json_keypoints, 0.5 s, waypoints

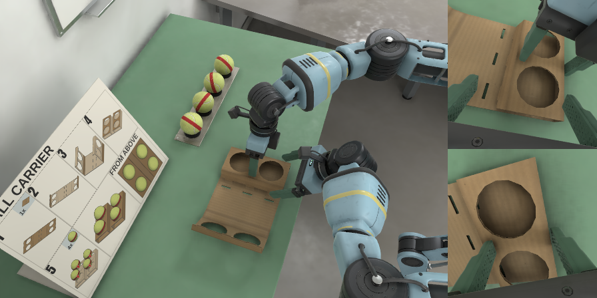R 655 -59 34, 1 15 -99, -10 -98 -15, 70. L 583 -16 59, 73 -9 -68, -9 -100 3, 107. Base. Camera 581 549 904, 16 -58 -80, -97 -26 -1
{"right": {"points": [653.4, -76.5, 152.6, 659.5, -14.8, 40.4, 650.5, -103.3, 27.3]}, "left": {"points": [496.1, -5.6, 140.6, 577.7, -79.2, 60.8, 589.0, 47.2, 56.8]}, "base": [0.0, 0.0, 0.000]}

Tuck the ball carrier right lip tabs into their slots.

{"right": {"points": [653.5, -76.1, 152.1, 659.5, -14.5, 39.9, 650.5, -103.1, 26.8]}, "left": {"points": [495.4, -35.8, 134.7, 580.2, -106.6, 55.7, 591.0, 20.6, 56.3]}, "base": [0.2, -0.1, 0.000]}
